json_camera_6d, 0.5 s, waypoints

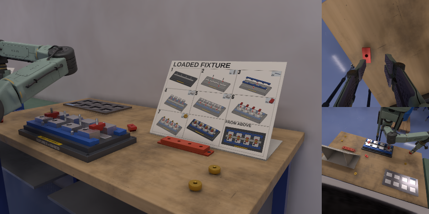R -703 -16 1133, 2 98 22, 91 -11 41, 42. Base. Camera 1164, -2 -98 -22
{"arm": {"position": [-0.703, -0.016, 1.133], "rotation": [-0.424, -0.190, 0.885, 0.905, -0.107, 0.411], "gripper": 0.042}, "base": [0.000, 0.000, 0.000]}

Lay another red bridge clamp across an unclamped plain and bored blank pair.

{"arm": {"position": [-0.702, -0.016, 1.134], "rotation": [-0.424, -0.191, 0.886, 0.906, -0.107, 0.410], "gripper": 0.042}, "base": [-0.010, -0.002, 0.031]}
